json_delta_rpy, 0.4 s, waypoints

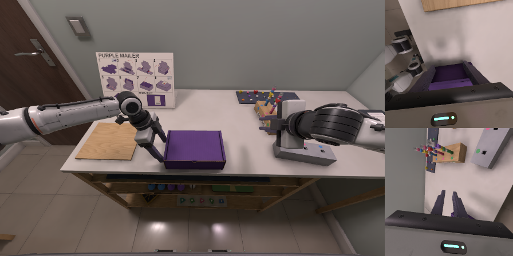R 510 -269 948, 70 0 -71, -71 0 -70, 24. L 479 126 817, -1 -25 -97, 100 -1 0, 90. Base. Head 0 48. Camera 149 0 1325, 67 0 -74, 0 -100 0

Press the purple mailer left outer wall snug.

{"right": {"position": {"x": -0.1, "y": 0.0, "z": -0.4}, "rotation": {"roll": 0.1, "pitch": 0.1, "yaw": 0.0}}, "left": {"position": {"x": -0.1, "y": -79.3, "z": -0.2}, "rotation": {"roll": 0.0, "pitch": 0.0, "yaw": 0.5}}, "base": {"forward": 0.0, "left": -0.1, "turn_left": 0.0}, "head": {"pan": -0.1, "tilt": -0.1}}
